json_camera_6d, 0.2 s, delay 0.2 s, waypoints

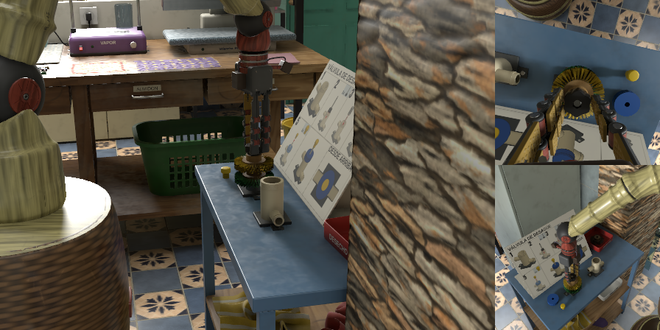R 15 -53 1578, 1 95 32, -45 -28 85, 40. Camera 588, -1 -94 -33
{"arm": {"position": [0.015, -0.053, 1.578], "rotation": [-0.892, 0.153, -0.426, -0.452, -0.282, 0.846], "gripper": 0.040}}

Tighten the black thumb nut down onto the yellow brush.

{"arm": {"position": [0.015, -0.054, 1.577], "rotation": [-0.894, 0.152, -0.422, -0.449, -0.282, 0.848], "gripper": 0.030}}
